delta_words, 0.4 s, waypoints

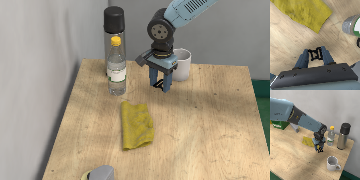R 85 808 1054, 0 100 0, -77 0 64, 45. Camera 879, 0 62 78, 100 0 0

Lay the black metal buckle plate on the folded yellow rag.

R left 65 down 5 near 104 tipaway 0 close 12
